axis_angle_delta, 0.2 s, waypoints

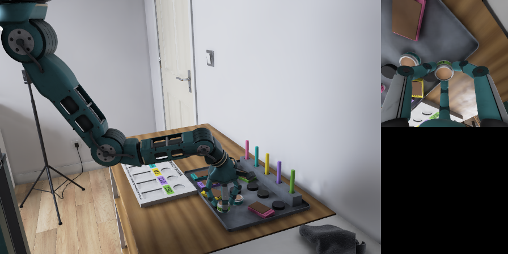R 551 -118 43, 0 0 -100, -98 -17 0, 37, tips 0 -27 152, 22 13 152, -23 13 152. Base. Camera 170 -941 618, 31 89 -32, 94 -34 -6

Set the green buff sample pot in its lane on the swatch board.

position: -1.9 4.8 1.3; rotation: 0.00 -0.01 1.00 8.1; gripper: 2.2; thumb: 0.0 0.8 -0.3; index: -1.1 -0.7 -0.5; middle: 1.1 -0.7 -0.5
base: 0.0 0.0 0.0
